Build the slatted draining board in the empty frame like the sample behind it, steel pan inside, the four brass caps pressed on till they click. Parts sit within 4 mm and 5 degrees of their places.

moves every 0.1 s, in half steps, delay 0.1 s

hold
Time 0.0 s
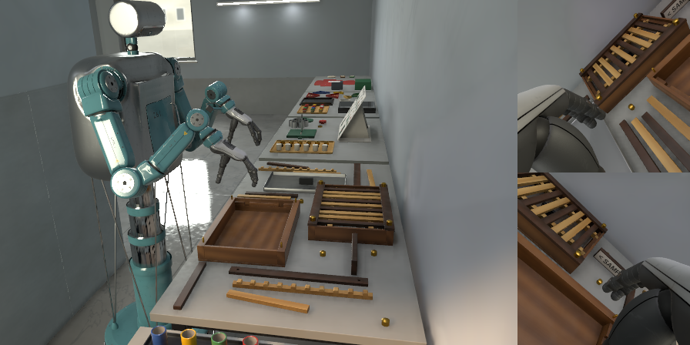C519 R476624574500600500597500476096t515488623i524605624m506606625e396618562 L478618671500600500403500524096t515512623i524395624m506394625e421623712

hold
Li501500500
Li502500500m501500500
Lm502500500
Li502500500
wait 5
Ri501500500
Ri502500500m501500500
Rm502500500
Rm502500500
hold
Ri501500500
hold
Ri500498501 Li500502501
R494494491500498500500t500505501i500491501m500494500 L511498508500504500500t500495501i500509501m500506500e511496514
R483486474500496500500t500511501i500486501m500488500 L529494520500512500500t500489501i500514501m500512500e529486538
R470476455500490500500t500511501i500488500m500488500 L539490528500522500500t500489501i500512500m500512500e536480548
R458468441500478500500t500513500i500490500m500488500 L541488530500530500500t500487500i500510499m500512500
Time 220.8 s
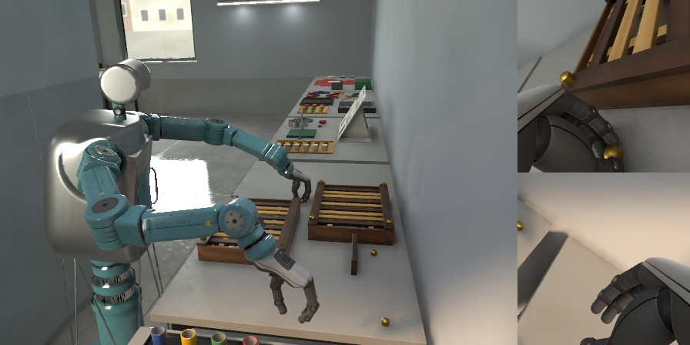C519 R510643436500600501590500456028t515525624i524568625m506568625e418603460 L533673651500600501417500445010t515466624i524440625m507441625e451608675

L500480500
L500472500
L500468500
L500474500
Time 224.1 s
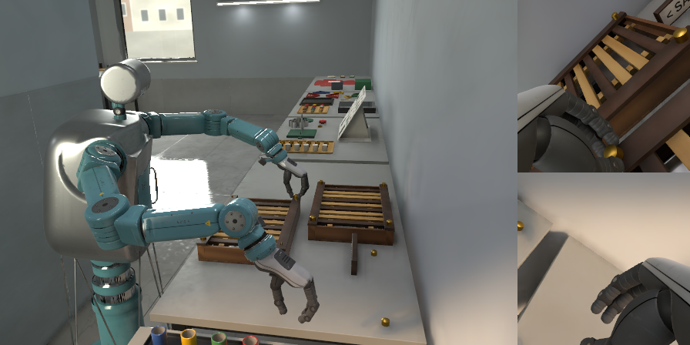C519 R510643436500600501590500456028t515525624i524568625m506568625e418603460 L526657622500600500402500520010t515466624i524440625m506442625e451600679

L500504500
hold
hold
Lt501493498i499504499m500504498
Lt500498500i500501500m500501500
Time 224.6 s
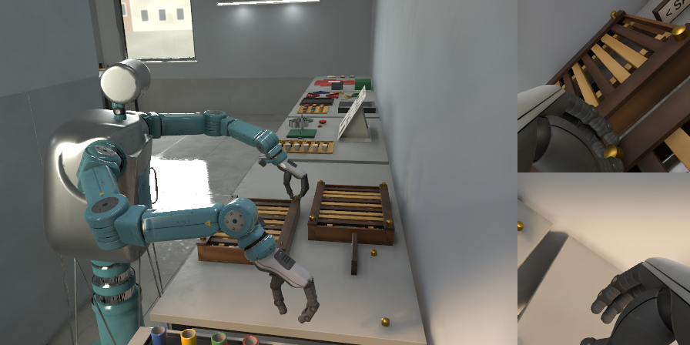C519 R510643436500600501590500456028t515525624i524568625m506568625e418603460 L526657622500600500402500520010t514466624i524440625m506442625e451600679

Lt500501500i500499500m500499500
Lt500501500i500499500m500498500
Lt500502500i500498500m500498500
Lt500502500i500498500m500497500
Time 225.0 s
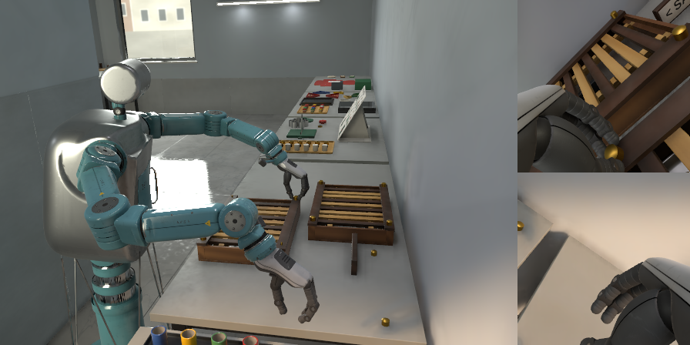C519 R510643436500600501590500456028t515525624i524568625m506568625e418603460 L526657622500600500402500520014t514468625i524438625m506440625e451600679

Lt500505500i500494500m500493500
Lt501505500
Li500497500
Lm501498500
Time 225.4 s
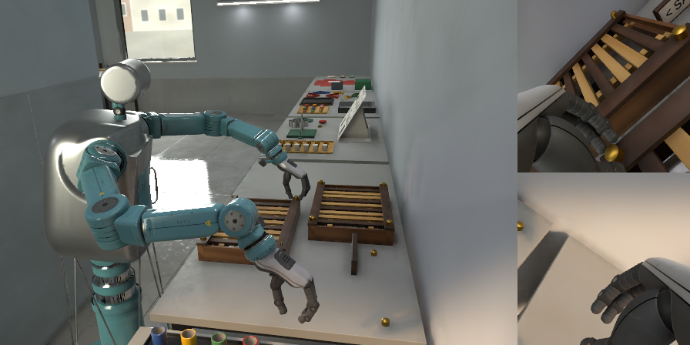C519 R510643436500600501590500456028t515525624i524568625m506568625e418603460 L526657622500600500402500520024t514472625i524433625m506434625e451600679

Li499500500
L502490500502500498500
L504480499
L515478495
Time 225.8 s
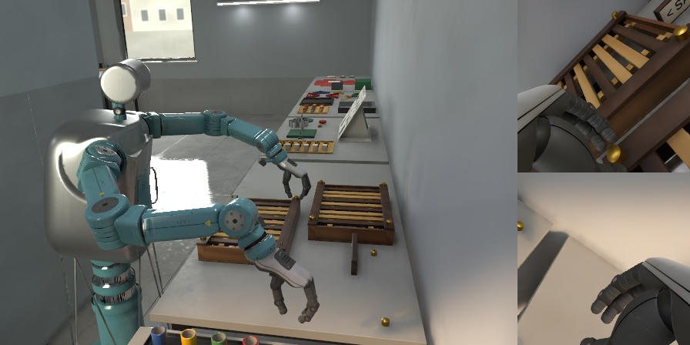C519 R510643436500600501590500456028t515525624i524568625m506568625e418603460 L526655622501600501402501520025t515473625i524433625m507432625e451599679

L526482493
L526490493
L517500495
L506510499
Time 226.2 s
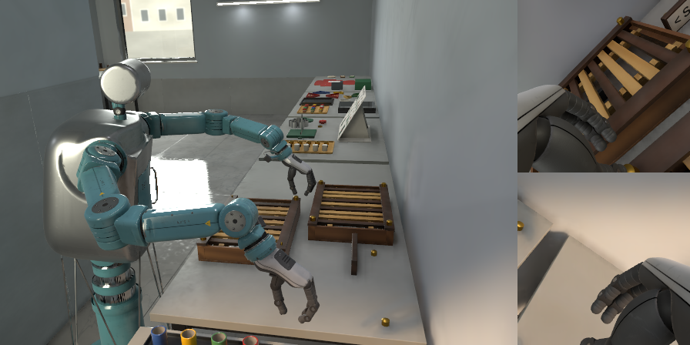C519 R510643436500600501590500456028t515525624i524568625m506568625e418603460 L531653621500600501402500520025t515473625i523433625m507432625e452599675

L500516500
L498522500
L498530500
L502534502
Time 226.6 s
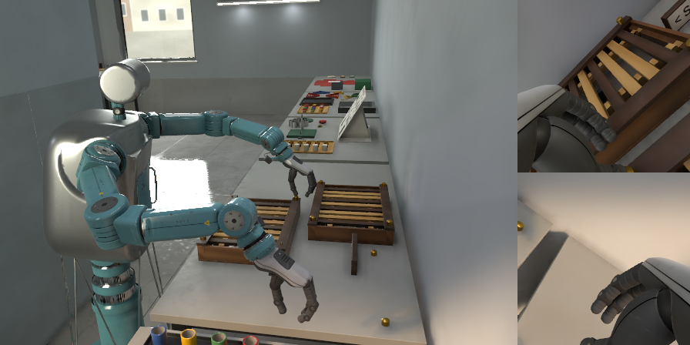C519 R510643436500600501590500456028t515525624i524568625m506568625e418603461 L531654621501600500402501520026t514473624i523433625m507432625e452600674

L503538505
L503540507
Lt502500500
hold
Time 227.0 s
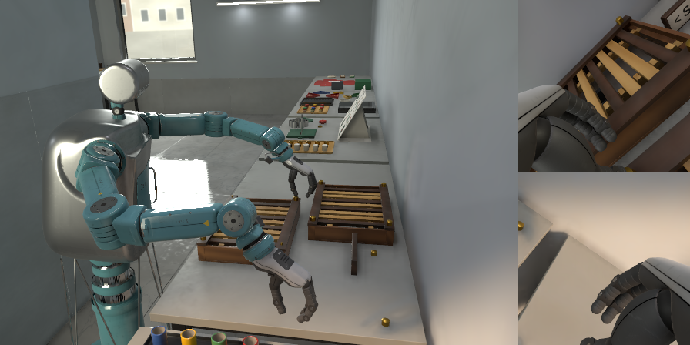C519 R510643436500600501590500456028t515525624i524568625m506568625e418603461 L531654621500600500402500520027t514474624i523433625m507432625e453600674

L501536506
R504502501 L499526504t502499501
L498512502
L498500502
L498492502
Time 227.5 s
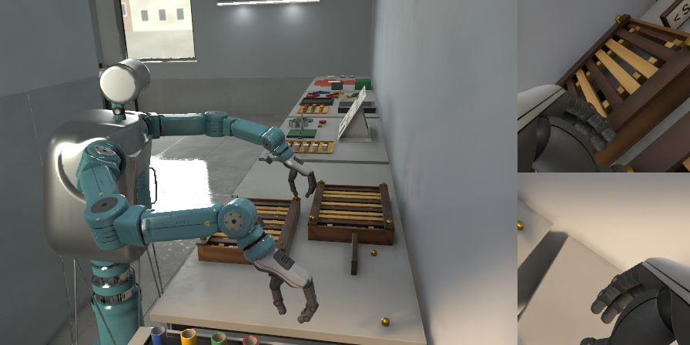C519 R510644436500600501590500456028t515525624i524568625m506568625e417603460 L531654621499600501402499520025t515473624i523433625m507432625e453600674

L487490504
L475494505t500501500
L475508505t499500500e492496523
L483520505
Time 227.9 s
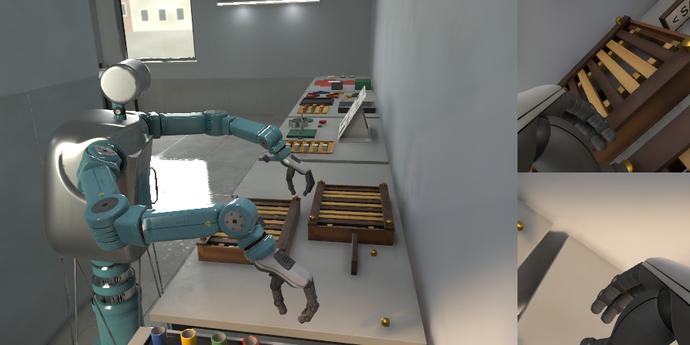C519 R510643436500600501590500456028t515525624i524568625m506568625e417603460 L527654622501600501402500520026t516474624i523433625m507432625e451599678

L491522502t499500500
L496520501
L500512500
hold
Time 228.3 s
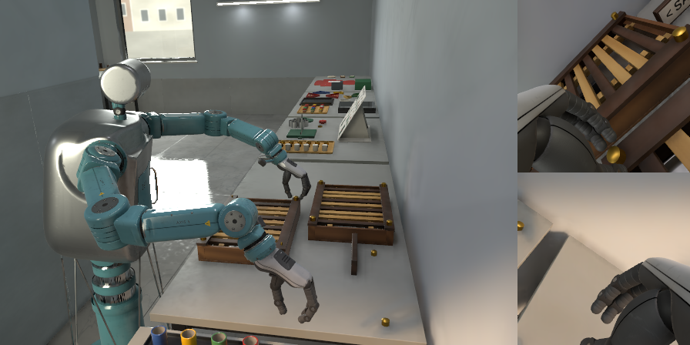C519 R510643436500600501590500456028t515525624i524568625m506568625e417603460 L526657622501600501402500520026t515473624i523433625m507432625e451601679

hold
hold
Lt500495500i500505500m500505500
hold
Lt500495500i500505500m500505500
